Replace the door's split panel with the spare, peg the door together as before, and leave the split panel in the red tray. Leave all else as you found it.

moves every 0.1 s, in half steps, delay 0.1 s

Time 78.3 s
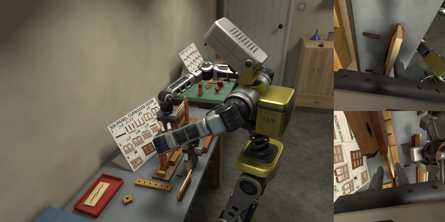C529 R487685528502600502592499460031e544616567 L515734509493599485591500458021e483655460

R500412500
R500412500
R505414504
R528434520
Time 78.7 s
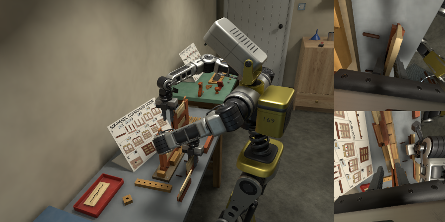C529 R487666528501600503592500460031e546606568 L515734509493599485591500458021e483655460

R555460540499500498503 L500498500
R572482555 L500488500
R580498560 L498472501
R581514561500500500500e569490579 L493448504e487470502
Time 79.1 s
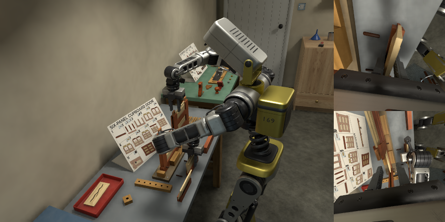C529 R500658538501600502592500460034e554599579 L515732509493599484591500458021e483655460

R580528563500500500504 L487428509e481458500
R575542563 L479410512498500497500
R570552559499500498500 L473402513496498493500
R563560556 L469398515496498493500
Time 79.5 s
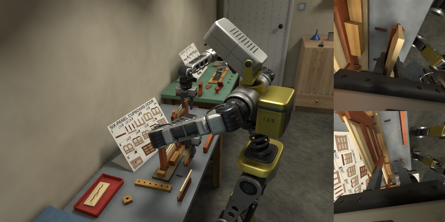C529 R516665551500600502592501460038e569599595 L512716511494599484591498458021e479647459

R560566554 L468398516497500495500
R558568555 L468398516497500495500
R558568555498500501503e565530536 L468398516497498495500
R559568552 L468398516497498495500
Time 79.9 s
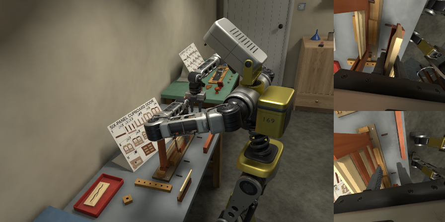C529 R529679563500600502592500460038e582606605 L505693514499598482591493459021e476636459

R559568552 L468398516e496438508
R557568554 L469400515497500495500
R557568554499500498503 L469400518497500495500e503408508
R557568554 L466400520498500494500e509396511
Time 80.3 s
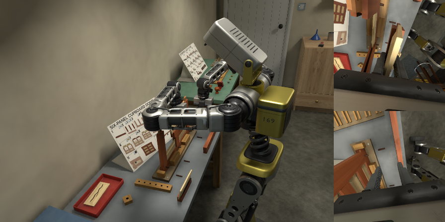C529 R542694575500600501592500460044e597614611 L498671518503598480591489460021e475624460

R557568554 L461406521498498497500e514408507
R557568554 L455442523501498504500e512446511
R556564552 L450478526506500513500e508476512
R545554542 L465506516508500516500
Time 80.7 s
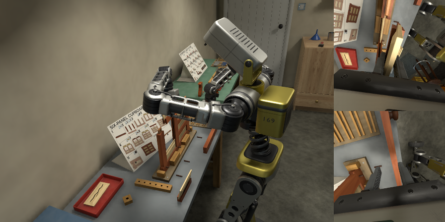C529 R555709587501600500592500460044e611620614 L489655523503598480591490461021e478605462

R533538531e541526497 L486514507508500516500
R518520517 L496510501505500511500
hold
hold
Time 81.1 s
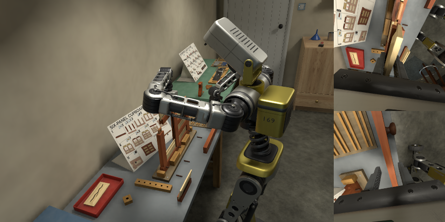C529 R561716592501600500592500460044e619625613 L486657524493599484592500460021e478604462

L500500500
R499500498498500501500
R500500500
hold
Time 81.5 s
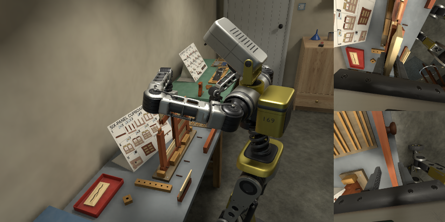C529 R560716592500600500592500460044e619625613 L486657524493599484592500460021e478605462

hold
hold
hold
hold
hold
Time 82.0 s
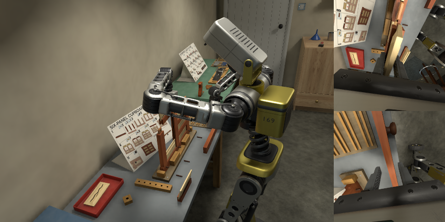C529 R560716592500600500592500460044e620625613 L486657524493599484592500460021e478605462

hold
L502516499495500503500
L502532499491500504500
L500536500492500503500
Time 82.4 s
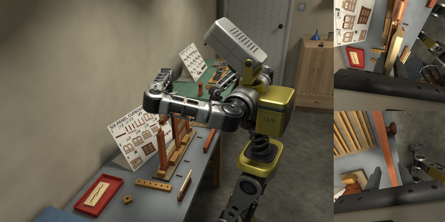C529 R561716592500600500592500460044e620625613 L486660524492598482592500460021e478605462

L499528498
L500520500
L501512502
L502506503
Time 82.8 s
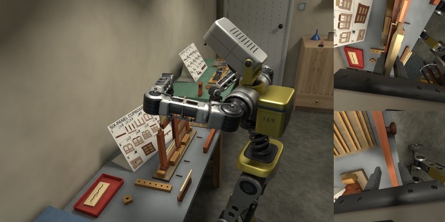C529 R560716592500600500592500460044e620625613 L486665524491598480592500460021e477608464

L502504503
L501506502504500499500
L500508500508500497500
L499510498
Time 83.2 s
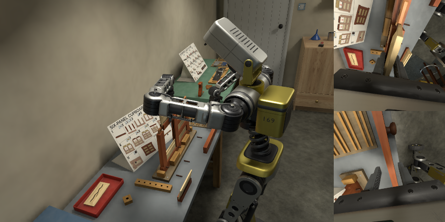C529 R561716592500600500592500460044e620625613 L486667524492598482592500460021e477609464

L498512497503500498500
R500500500
L499506498
hold
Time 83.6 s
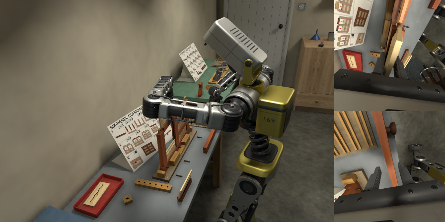C529 R561716592500600500592500460044e620625613 L486668524493599485592500460021e476610462

hold
hold
hold
hold
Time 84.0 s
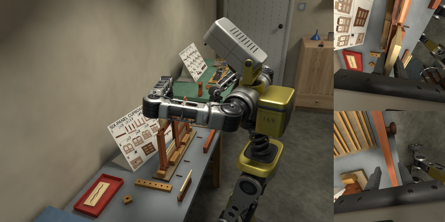C529 R561716592500600500592500460044e620625613 L486668524493599485592500460021e476610462

hold
hold
hold
hold
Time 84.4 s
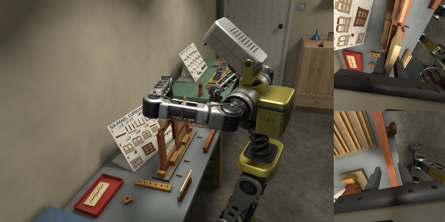C529 R560716592500600500592500460044e620625613 L486668524493599485592500460021e476610462

hold
hold
hold
hold
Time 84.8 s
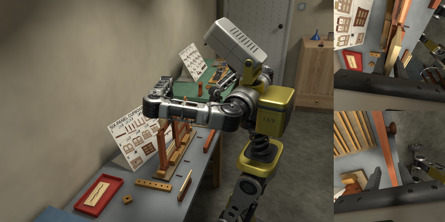C529 R560716592500600500592500460044e620625613 L486668524493599485592500460021e476610462

hold
hold
hold
hold
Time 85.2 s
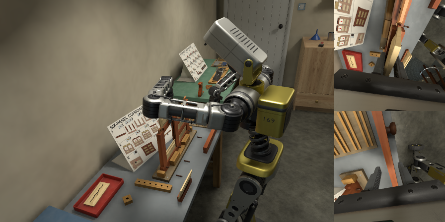C529 R560716592500600500592500460044e620625613 L486668524493599485592500460021e476610462

hold
hold
hold
hold
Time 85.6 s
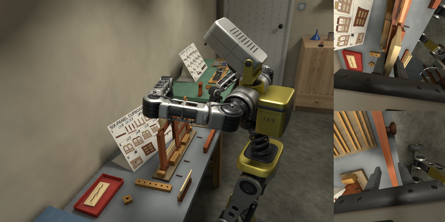C529 R560716592500600500592500460044e620625613 L486668524493599485592500460021e477610462

hold
hold
hold
hold
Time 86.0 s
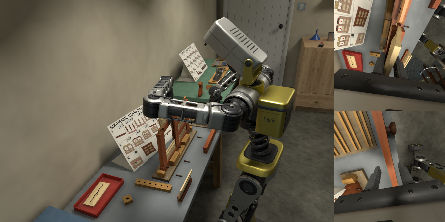C529 R560716592500600500592500460044e620625613 L486668524493599485592500460021e477610462

hold
hold
hold
hold
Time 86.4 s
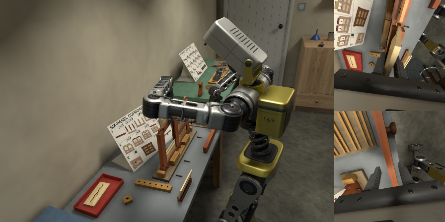C529 R560716592500600500592500460044e620625613 L486668524493599485592500460021e477610462

hold
hold
hold
hold
hold
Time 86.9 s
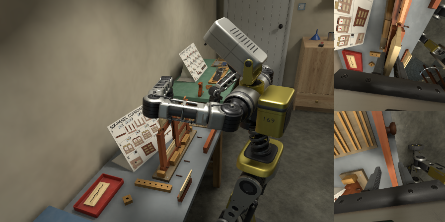C529 R560716592500600500592500460044e620625613 L486668524493599485592500460021e477610462

hold
hold
hold
hold
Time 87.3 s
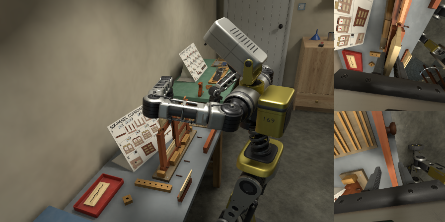C529 R560716592500600500592500460044e620625613 L486668524493599485592500460021e477610462

hold
hold
hold
hold
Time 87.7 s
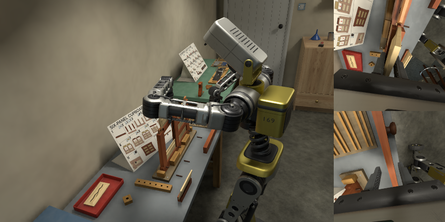C529 R560716592500600500592500460044e620625613 L486668524493599485592500460021e477610462

hold
hold
hold
hold
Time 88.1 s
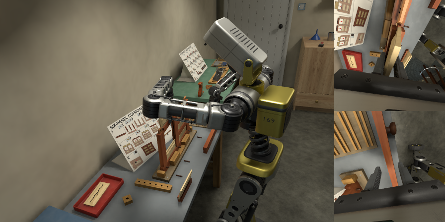C529 R560716592500600500592500460044e620625613 L486668524493599485592500460021e477610462

hold
hold
hold
hold
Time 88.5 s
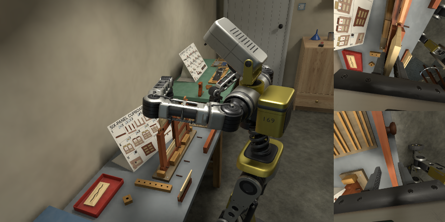C529 R560716592500600500592500460044e620625613 L486668524493599485592500460021e477610462

hold
hold
hold
hold
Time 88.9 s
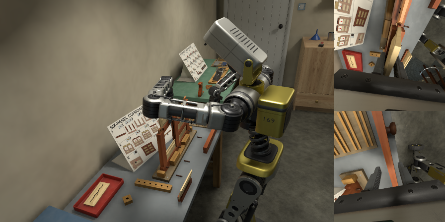C529 R560716592500600500592500460044e620625613 L486668524493599485592500460021e477610462

hold
hold
hold
hold
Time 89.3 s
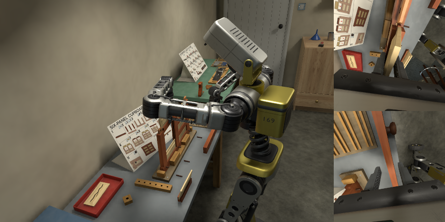C529 R560716592500600500592500460044e620625613 L486668524493599485592500460021e477610462

L500498500
L498496501500500500500
L498496501498500501500
L500498500497500502500
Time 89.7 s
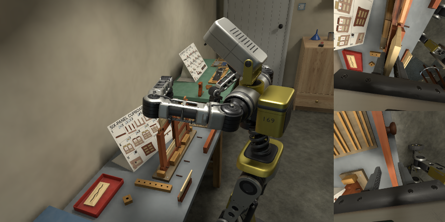C529 R560716592500600500592500460044e620625613 L485668524493599484592500460021e477610462

hold
L500500500498500501500
L500502500498500501500
L500502500497500502500
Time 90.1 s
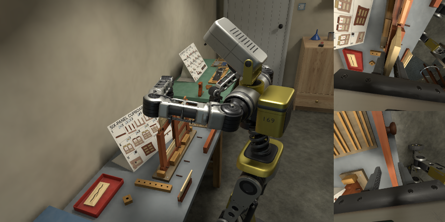C529 R560716592500600500592500460044e620625613 L485668524492598482592500460021e477610463

hold
L501500502
hold
hold
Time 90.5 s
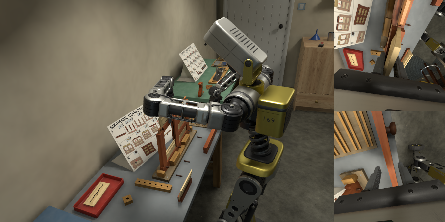C529 R560716592500600500592500460044e620625613 L486669524491598481592500460021e477610464

hold
hold
hold
L500508500497500499500
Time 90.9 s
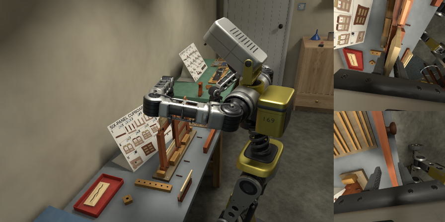C529 R560716592500600500592500460044e620625613 L486669524491598481592500460021e477610464

L501518502
L501526502498500501500
L500532500
L502540499e499512503
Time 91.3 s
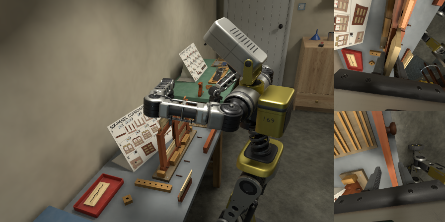C529 R560716592500600500592500460044e620625613 L486673524491598480592500460021e477612465

L499548498
L499564498
L500580500
L500582500
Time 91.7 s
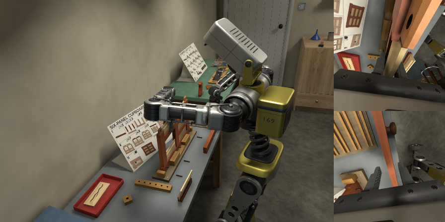C529 R561716592500600500592500460044e620626613 L486686524491597480592500460021e477616466

L500574500
L500564500
L500552500e503522508
L500538500e503512508
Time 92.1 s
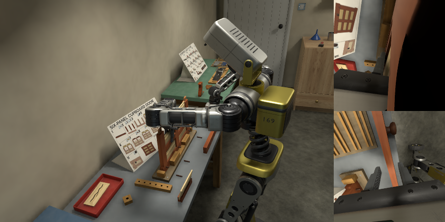C529 R560716592500600500592500460044e620625613 L486701524491597480592500460021e477626468

L500524500
L502510499
L502504499500500500529
hold
